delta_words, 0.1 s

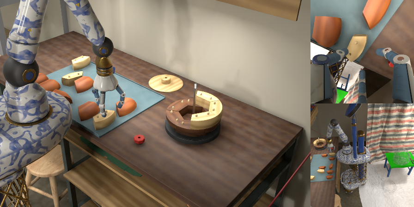R -175 820 1242, 1 100 0, 76 -1 -65, 76, tips 0 -46 147, 40 23 147, -39 23 147. Base. Camera 918, 1 54 84, 100 -1 0

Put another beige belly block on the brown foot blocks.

R left 9 down 6 away 4 tipleft 1 close 1t500500500i500500500m500501500 B500500500
